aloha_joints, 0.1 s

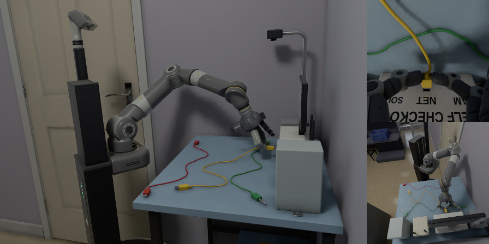R joints -13 56 -82 100 -88 -66 70, 569 -431 46, 31 -33 -89, 75 66 2, 13, tips 0 -21 158, 30 114 166, 0 16 160, -30 126 156. Torso joints 650. Camera -352 -1401 505, 46 86 -24, 87 -48 -6
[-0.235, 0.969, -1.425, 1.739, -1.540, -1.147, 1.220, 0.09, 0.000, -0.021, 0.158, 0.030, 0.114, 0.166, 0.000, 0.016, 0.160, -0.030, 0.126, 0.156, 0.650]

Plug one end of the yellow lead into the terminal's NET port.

[-0.219, 0.973, -1.417, 1.721, -1.539, -1.149, 1.226, 0.00, 0.000, -0.006, 0.150, 0.030, 0.116, 0.165, 0.000, -0.008, 0.145, -0.030, 0.127, 0.155, 0.650]
